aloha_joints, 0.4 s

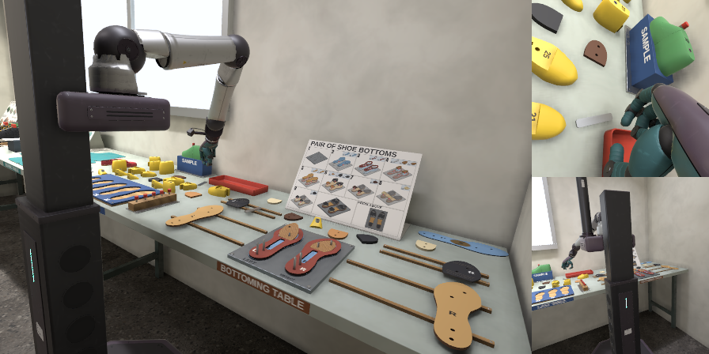R joints 9 80 44 81 -63 12 -16, 577 266 97, 8 -7 -99, 36 93 -4, 13, tips 17 27 106, 17 67 108, 7 44 74, -10 40 66, -21 39 60. Torso joints 853. Base. Camera -324 -771 378, 77 59 -23, 62 -78 7
[0.151, 1.399, 0.759, 1.414, -1.095, 0.211, -0.285, 0.14, 0.017, 0.027, 0.106, 0.017, 0.067, 0.108, 0.007, 0.044, 0.074, -0.010, 0.040, 0.066, -0.021, 0.039, 0.060, 0.853, 0.000, 0.000, 0.000]

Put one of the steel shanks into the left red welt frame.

[0.201, 1.686, 1.174, 1.105, -0.969, 0.706, -1.012, 0.14, 0.017, 0.027, 0.107, 0.017, 0.066, 0.108, 0.007, 0.044, 0.074, -0.010, 0.040, 0.066, -0.021, 0.039, 0.060, 0.853, 0.000, 0.000, 0.000]
